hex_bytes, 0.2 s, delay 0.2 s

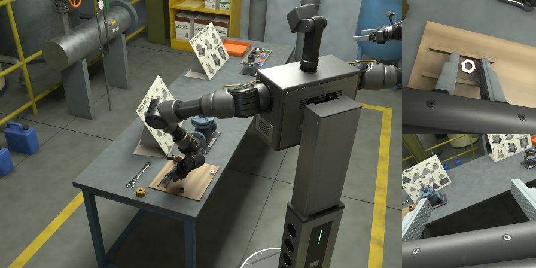R 749 725 1935, -79 29 54, 57 4 82, 110. L -174 1294 1575, -67 70 26, 37 0 93, 27. Base. Camera 2118, 0 55 83, 100 0 0

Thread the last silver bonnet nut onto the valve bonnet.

80080080080080080000080080080080680A7FAFEE800800800
